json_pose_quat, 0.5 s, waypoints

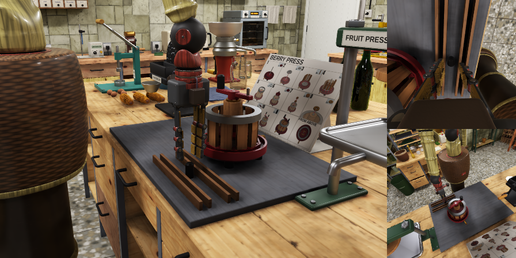R 348 -362 912, 0 0 -100, -100 2 0, 37. Base. Camera -98 -1048 1234, 53 79 -31, 83 -56 0
{"arm": {"position": [0.348, -0.362, 0.912], "rotation": [0.001, -0.700, 0.714, 0.001], "gripper": 0.037}, "base": [0.000, 0.000, 0.000]}

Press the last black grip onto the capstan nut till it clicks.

{"arm": {"position": [0.349, -0.365, 0.885]}}
